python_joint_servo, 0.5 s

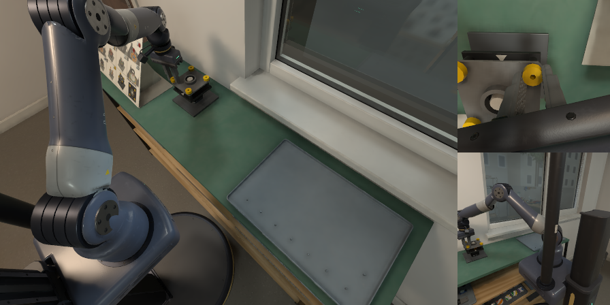R joints -39 58 54 0 67 -159, 520 375 126, 0 0 -100, -31 95 0, 23. Torso joints 557. Base. Camera 208 -304 691, 32 40 -86, 70 -71 -7
arm.servo_j([-0.684, 1.020, 0.950, -0.004, 1.172, -2.776])
arm.gripper.move(0.023)
torso.move(0.557)
base.move(0.000, 0.000, 0.000)

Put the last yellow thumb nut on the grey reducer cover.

arm.servo_j([-0.680, 1.016, 0.964, -0.001, 1.165, -1.807])
arm.gripper.move(0.000)
